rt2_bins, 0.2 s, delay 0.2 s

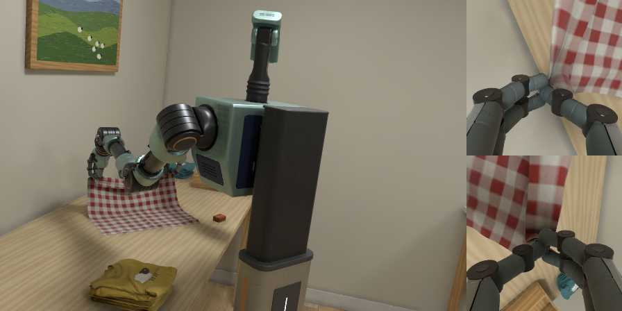R 774 -172 163, 62 1 -79, 73 37 58, 0, tips 0 -7 143, 12 3 145, -12 4 144. L 777 170 163, 62 -5 -78, -78 -6 -62, 0, tips 0 4 143, 12 -4 145, -12 -5 145. Base. Camera -876 844 646, 75 -63 -19, -62 -77 12

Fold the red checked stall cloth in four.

0 141 126 121 128 119 123 255 128 128 128 128 128 128 128 128 128 139 128 121 128 119 128 255 128 128 128 128 128 128 128 128 128 128 128 128
